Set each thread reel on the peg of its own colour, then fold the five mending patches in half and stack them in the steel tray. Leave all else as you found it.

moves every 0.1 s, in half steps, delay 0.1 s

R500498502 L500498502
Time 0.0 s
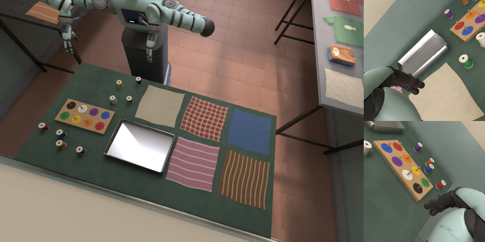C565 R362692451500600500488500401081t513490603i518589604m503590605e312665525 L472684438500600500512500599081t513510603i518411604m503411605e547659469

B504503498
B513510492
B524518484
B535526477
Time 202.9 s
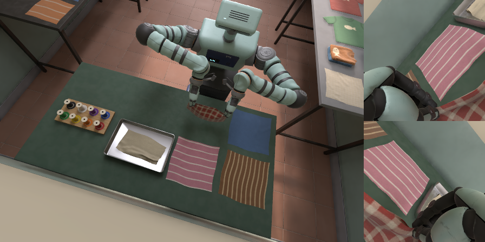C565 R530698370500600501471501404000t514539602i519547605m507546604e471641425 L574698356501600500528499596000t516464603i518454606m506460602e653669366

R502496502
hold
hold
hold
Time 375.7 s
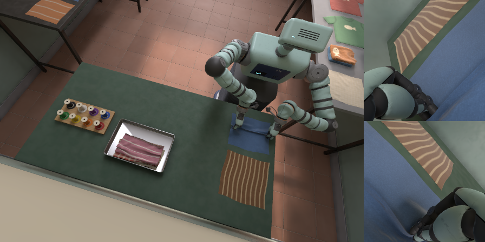C565 R601737355499600496472496404000t510538605i518539604m503544607e550649391 L648737342499600497528503596000t511450601i518462603m503459604e726712352

R500486502 L501482504t505482488i498513492m501507495
R500488502 L501484508t503499498i499504498m501502498
R500490502 L502484512t502517504i501491502m500493501
R500492502 L502488512t501514504i500495502m500498501
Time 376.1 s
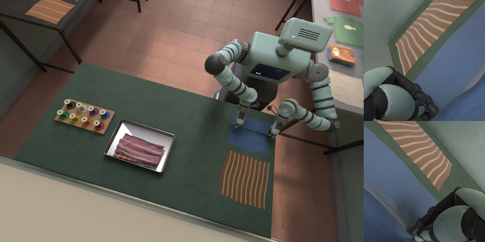C565 R601735356499600497472496404000t510538605i518539604m503544607e550647393 L648734343499600498528503596000t511452601i518461603m503458605e726709351

R500494502502500500500 L502492510502500500500t501518504i501491502m500493501
R500494502 L502492510t501523504i500486501m500489500
R500496502 Lt501527504i501481502m500483501
Lt500530504i501479503m500486501
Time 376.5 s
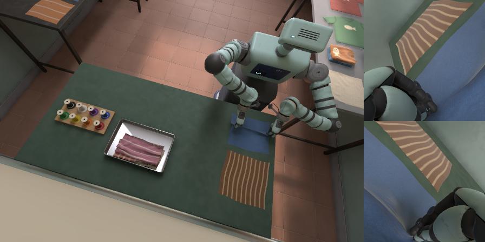C565 R601734356499600498472497404000t510538605i518539604m503544607e549647393 L648732345499600498528502596000t511457599i518458602m503452604e725707350

Lt501520502i500485502m500489501
hold
hold
Lt501501501i499500500m501499500
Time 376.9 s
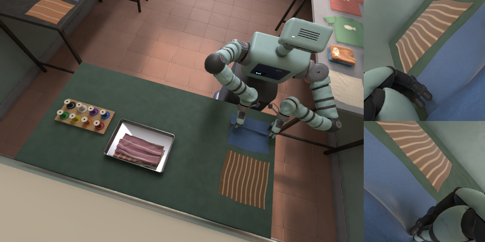C565 R601734356499600497472497404000t510538605i518538604m503544607e549647393 L648732345499600498528502596033t512483603i519437606m503438605e725706350

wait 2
Rt509541474m501483490
Rt507528485i498487493m501491494
Rt504502497i500506500m500506498
Rt504486499i500522501m500512498
